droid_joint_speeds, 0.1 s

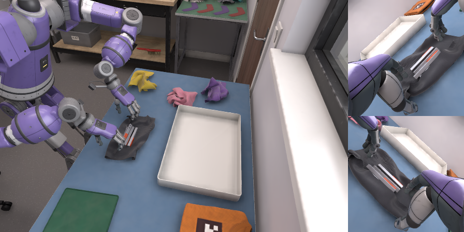R joints 27 48 -19 127 30 -70 26, 424 -210 49, 0 -1 -100, 97 25 0, 63, tips 15 8 124, 21 85 126, 4 86 125, -13 86 122. L joints 107 20 -115 118 29 -73 102, 420 -33 49, 0 -1 -100, -97 26 0, 63, tips 15 -8 125, 21 -86 125, 4 -86 125, -13 -87 122. Torso joints 431. Base. Camera 790 -712 762, -15 71 -69, 97 24 3

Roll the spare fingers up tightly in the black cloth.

[-0.01, -0.02, -0.02, -0.06, -0.03, 0.06, -0.02, 0.34, 0.000, 0.000, 0.000, 0.000, 0.000, 0.000, 0.000, 0.000, 0.000, 0.000, 0.000, 0.000, -0.03, 0.00, -0.01, -0.06, -0.03, 0.04, -0.02, 0.34, 0.000, 0.000, 0.000, 0.000, 0.000, 0.000, 0.000, 0.000, 0.000, 0.000, 0.000, 0.000, 0.000, 0.000, 0.000, 0.00]
